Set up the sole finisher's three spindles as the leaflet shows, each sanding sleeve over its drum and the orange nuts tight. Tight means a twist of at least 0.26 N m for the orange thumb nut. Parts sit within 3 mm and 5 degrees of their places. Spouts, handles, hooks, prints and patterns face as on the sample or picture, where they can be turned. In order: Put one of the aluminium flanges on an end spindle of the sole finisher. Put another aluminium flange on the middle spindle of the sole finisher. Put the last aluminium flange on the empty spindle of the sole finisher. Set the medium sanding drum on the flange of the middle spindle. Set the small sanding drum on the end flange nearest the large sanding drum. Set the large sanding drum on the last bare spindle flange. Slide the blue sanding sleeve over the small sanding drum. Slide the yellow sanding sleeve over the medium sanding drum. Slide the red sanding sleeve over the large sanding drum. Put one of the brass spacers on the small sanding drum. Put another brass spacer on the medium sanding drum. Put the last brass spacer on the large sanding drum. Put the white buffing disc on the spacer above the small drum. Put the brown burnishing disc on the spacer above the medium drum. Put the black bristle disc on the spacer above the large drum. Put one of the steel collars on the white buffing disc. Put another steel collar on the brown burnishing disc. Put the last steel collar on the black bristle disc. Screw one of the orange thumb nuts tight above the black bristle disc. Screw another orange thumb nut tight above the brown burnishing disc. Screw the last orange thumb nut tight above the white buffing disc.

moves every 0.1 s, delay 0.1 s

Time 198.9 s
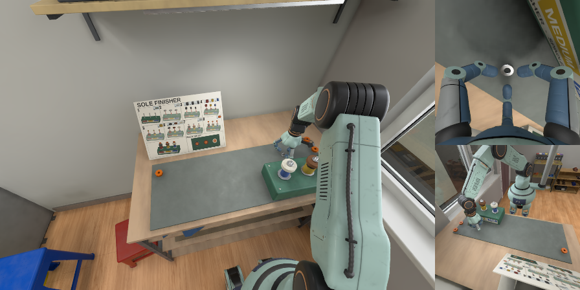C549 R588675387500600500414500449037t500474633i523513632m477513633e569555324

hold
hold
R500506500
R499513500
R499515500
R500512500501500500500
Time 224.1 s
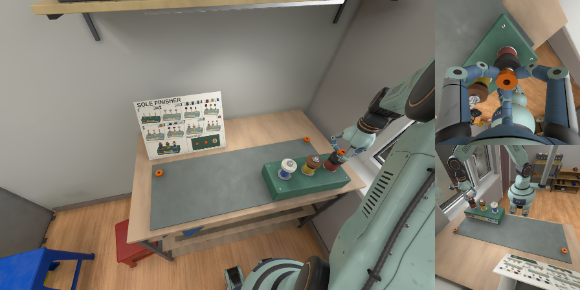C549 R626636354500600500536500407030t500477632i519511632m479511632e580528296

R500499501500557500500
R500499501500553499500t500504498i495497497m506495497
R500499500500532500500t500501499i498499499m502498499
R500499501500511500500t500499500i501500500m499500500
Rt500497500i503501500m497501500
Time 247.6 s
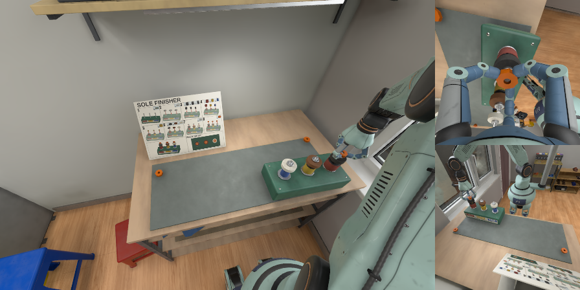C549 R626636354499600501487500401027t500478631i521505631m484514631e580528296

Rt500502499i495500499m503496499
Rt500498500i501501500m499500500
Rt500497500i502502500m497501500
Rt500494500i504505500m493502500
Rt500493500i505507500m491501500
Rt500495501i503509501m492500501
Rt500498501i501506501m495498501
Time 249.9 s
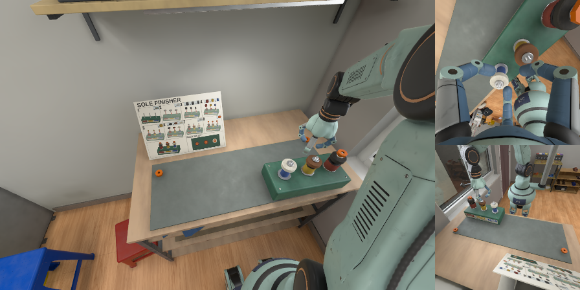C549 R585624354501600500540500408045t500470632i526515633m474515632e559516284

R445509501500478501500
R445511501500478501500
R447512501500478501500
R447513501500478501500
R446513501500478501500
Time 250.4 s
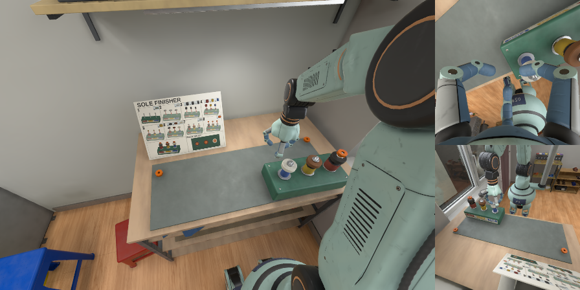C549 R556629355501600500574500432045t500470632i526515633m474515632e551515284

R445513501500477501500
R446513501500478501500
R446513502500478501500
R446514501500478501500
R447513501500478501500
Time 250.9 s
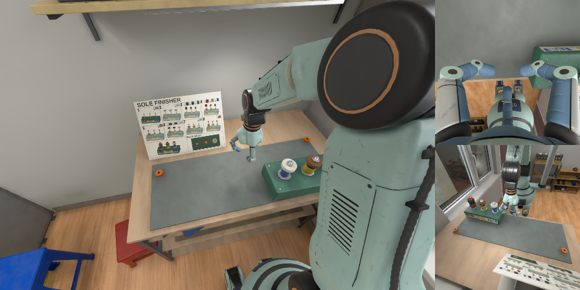C549 R526636355501600500595499469045t500470632i526515633m474515632e541519289

R448513501500478501500
R447513502500478501500
R446513501500478501500
R445514501500478501500
R447513501500478501500
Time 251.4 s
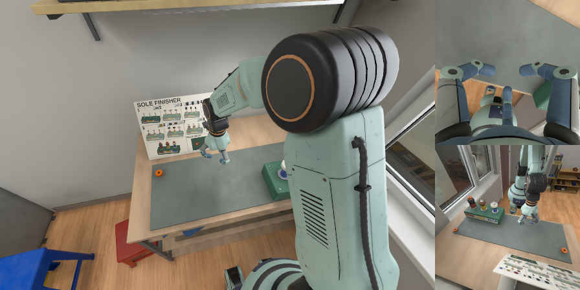C549 R497643355501600500599500511045t500470632i526515633m474515632e528526295

R447513501500478501500
R446514501500478501500
R446514502501478501500
R446513502501478501500
R447513501500478501500
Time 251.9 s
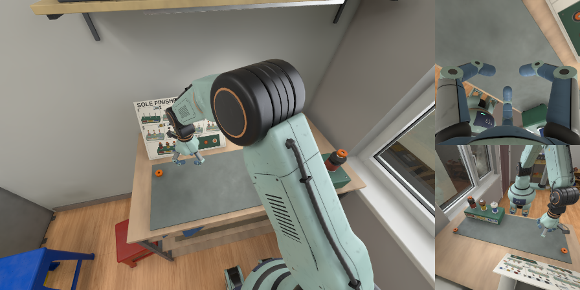C549 R467650356500600500586500550045t500470632i526515633m474515632e512537301

R445513501500478501500
R446514501500478501500
R448517501500478501500
R451522501500478501500
R467527501501483501500
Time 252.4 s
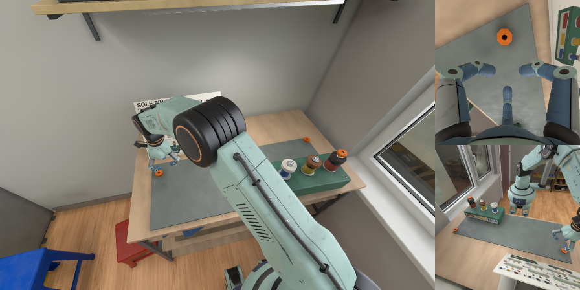C549 R438658356500600499559500581045t500470632i526515633m474515632e495556304

R483529501501488501500
R494525501500493501500
R499518501
R500510501
R500505500
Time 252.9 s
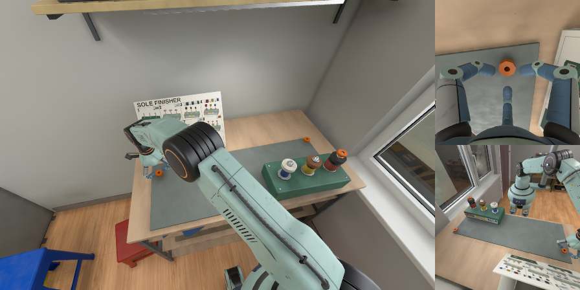C549 R428671356500600499541500591045t500470632i526515633m474515632e487571305

hold
hold
hold
hold
hold
R501505500501494499500
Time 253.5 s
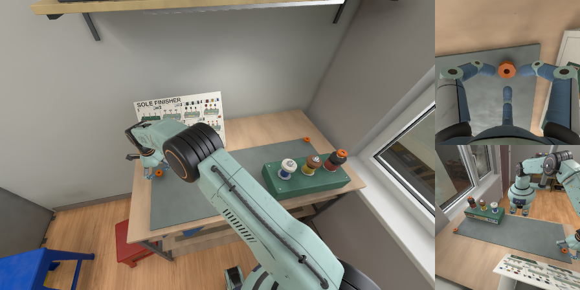C549 R428672356500600500541500591045t500470632i526515633m474515632e487571305

R501510500501490499500
R501513500500492500500
R500513500t500503500i498499500m502499500
R500512500t500501500i497498499m503498499
R500509500t500502500i498499500m502499500
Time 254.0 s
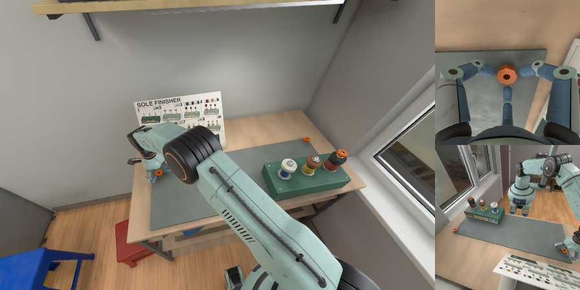C549 R429678356500600500532500595043t500471632i525515632m475515632e487574306

R501504500t500503499i497498499m503498499
R501501500t500501500i500500501m500500501
R500500500
Rt500504501i496498501m504498501
hold
Ri495497500m505497500
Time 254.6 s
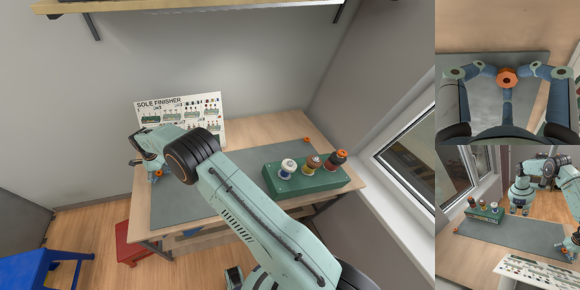C549 R429680356500600500532500595038t500473632i523513633m477513633e486575306

Rt500499500m500499500
Rt500501498i496498497m504497497
Rt500504497i493496495m507496495
Rt500506497i493496495m509496495
Rt500504498i495497497m507497497
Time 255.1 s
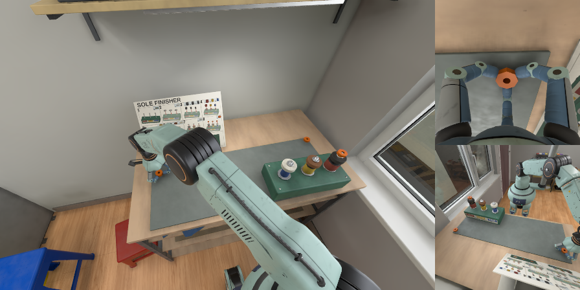C549 R429680356500600500532500595031t500475632i519511632m480511632e486575306

Rm506497497
hold
hold
R500491500
R502480500500499500500
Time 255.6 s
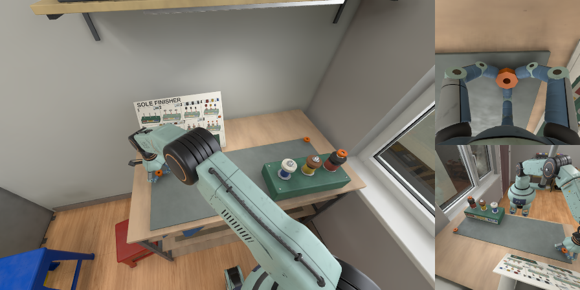C549 R429680356500600500532500595030t500476632i519511632m480511632e486575306

R511472499500495500500
R521469499500490500500
R535471499500483500500
R545476498499478500500
R551481497499476500500
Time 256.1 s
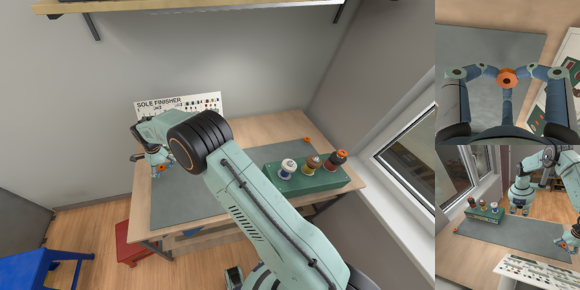C549 R440665356500600501513499599030t500476632i519511632m480511632e496555304

R552483497500475500500t500505498i494496497m507496496
R553484497500475499500t500506497i493495496m508495495
R552484497499475499500
R552484497499475499500
R552484498500475499500i492495496
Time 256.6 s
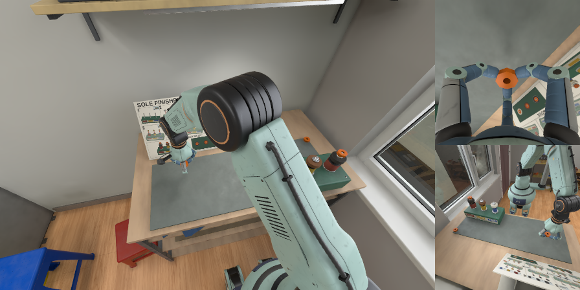C549 R465657354499600500471500596030t500476632i520511632m481511632e510540302

R552484498500476500500
R552484497499476500500
R552484497500475499500
R553484498500475499500
R552484498500475499500
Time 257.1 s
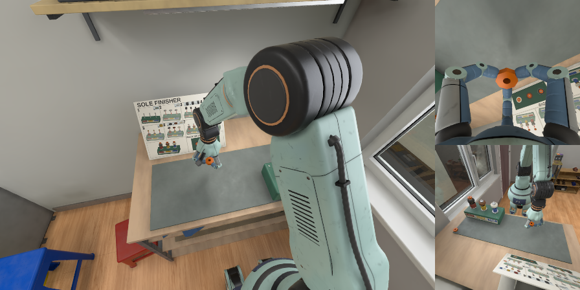C549 R494648353499600500431499573030t500476632i519511632m481511632e526527297

R552484498500475499500
R551484497500476499500
R551484497499475499500
R552484498499475499500
R551484498500476500500
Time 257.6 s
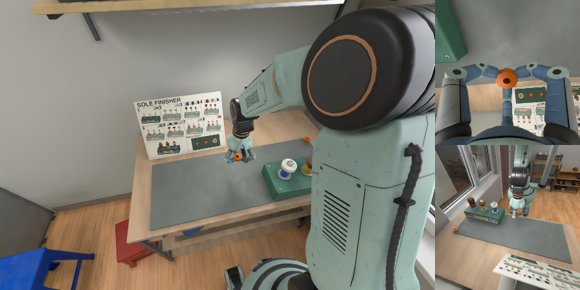C549 R523639352499600500406499534030t500476632i519511632m481511632e540519289

R552484498500475500500
R551484498500475499500
R552484498500475499500
R552484498500475499500
R552485498500475499500
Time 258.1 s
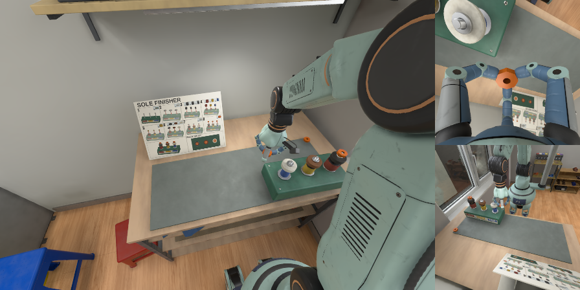C549 R551630351499600500401499488030t500476632i519511632m481511632e549514282

R552484498500475499500
R552484498500475499500
R552484498500475499500
R553485498500475499500
R550487498500476500500
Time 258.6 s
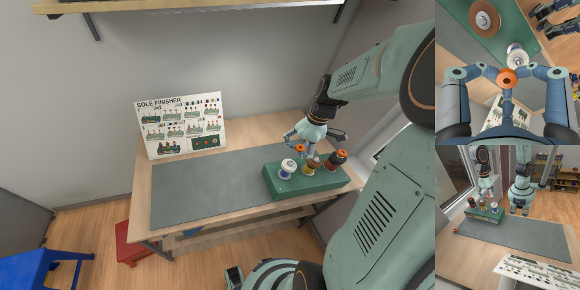C549 R579622349500600500417500445030t500476632i519511632m481511632e557513279

R542496498500480500500m507495496
R529507499500486499500
R515513500500492499500
R505513500t500504498i495497497m504497498
R500510500
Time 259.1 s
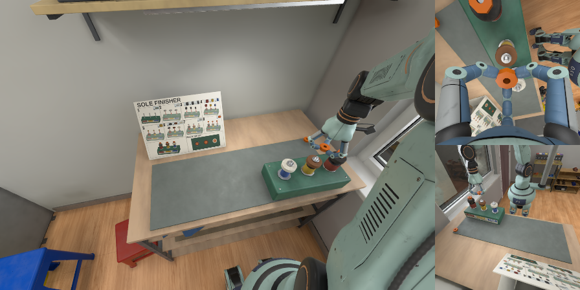C549 R598622348499600500438499422030t500476632i519511632m481511632e563515282

R499505500
hold
R500501500
hold
hold
hold
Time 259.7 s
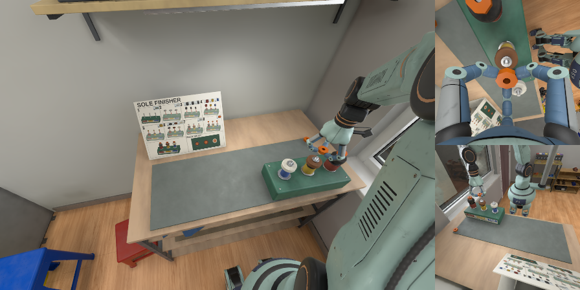C549 R599625348500600500438500422030t500476632i519511632m480511632e564516283

R500507500
R500514501
R500518501
R500517501
R500514500
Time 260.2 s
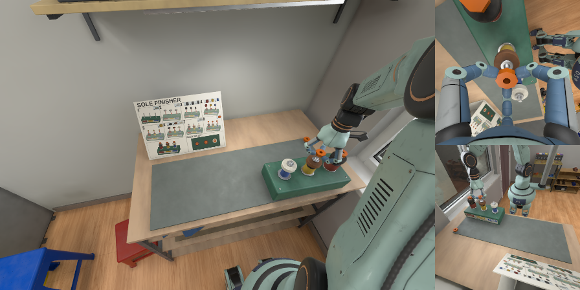C549 R599631349500600500438499422030t500476632i519511632m480511632e565517286

R500510500
R501508500
R500506500
R500504500
Ri495495497m505496498
